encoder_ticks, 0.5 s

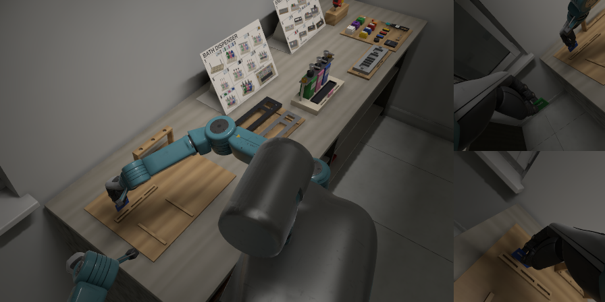R joints 92 23 -102 72 -127 60 -105, 654 -147 88, -1 1 -100, 98 -18 -1, 0, tips 15 40 124, 24 55 126, 7 55 125. L joints 100 52 -83 126 63 -80 64, 480 167 243, 0 0 -100, -98 19 0, 0, tips 15 -38 124, 25 -53 126, 6 -54 125. Torso joints 294. Base. Camera 6 416 1139, 29 -64 -72, -91 -42 1
3097,2307,885,2867,607,2731,849,0,15,40,124,24,55,126,7,55,125,3186,2637,1105,3477,2765,1141,2780,0,15,-38,124,25,-53,126,6,-54,125,294,0,0,2048

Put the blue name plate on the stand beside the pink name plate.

3220,2456,926,3035,708,2786,715,0,16,47,122,23,52,124,6,51,124,3186,2636,1105,3477,2765,1141,2780,0,16,-46,122,24,-50,124,6,-51,123,294,0,0,2048
